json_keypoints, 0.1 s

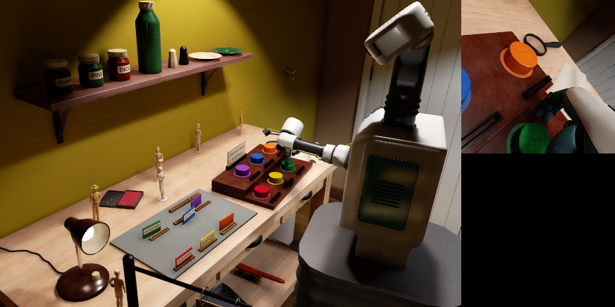R 396 -679 937, -2 -3 -100, 25 -97 2, 68, tips 15 5 125, 24 88 126, 6 88 125, -10 40 65, -21 39 59. Base. Camera -5 844 1684, 36 -83 -42, -91 -41 2
{"arm": {"points": [398.8, -676.2, 1056.6, 385.0, -637.1, 935.7, 407.3, -721.7, 937.6], "thumb": [14.7, 5.4, 124.5], "index": [24.1, 87.6, 125.7], "middle": [6.3, 88.3, 125.5], "ring": [-9.8, 40.4, 64.7], "little": [-21.3, 39.0, 59.4]}, "base": [0.0, 0.0, 0.000]}

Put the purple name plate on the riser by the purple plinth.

{"arm": {"points": [403.3, -664.7, 1092.8, 387.4, -627.6, 971.6, 416.1, -710.3, 974.2], "thumb": [14.7, 5.8, 124.5], "index": [24.1, 87.4, 125.7], "middle": [6.3, 88.1, 125.5], "ring": [-9.8, 40.4, 65.4], "little": [-21.0, 39.1, 59.0]}}
